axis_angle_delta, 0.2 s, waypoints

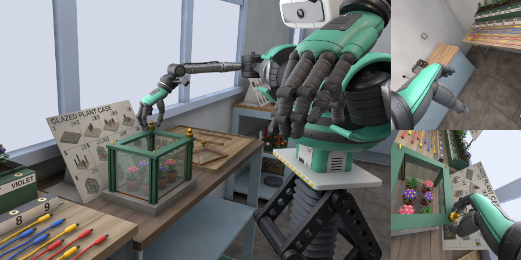R 435 -398 214, -1 -1 -100, 94 35 -1, 32, tips 15 23 124, 24 70 125, 7 71 125, -10 40 66, -21 39 58. L 299 484 450, 0 1 -100, -91 -42 0, 96, tips 15 12 123, 21 -106 124, 4 -106 125, -13 -107 122, -28 -104 102. Base. Camera 528 887 550, -19 -95 -26, -98 18 5

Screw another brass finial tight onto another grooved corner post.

right position: 0.1 0.1 0.0; rotation: 0.02 0.00 1.00 26.0; gripper: 3.3; thumb: 0.0 -0.1 0.0; index: 0.0 -0.1 0.0; middle: 0.0 0.0 0.0; ring: 0.0 0.0 0.0; little: 0.0 0.0 0.1
left position: 0.0 0.0 0.0; rotation: -0.84 -0.53 -0.11 0.1
base: 0.0 0.1 0.0
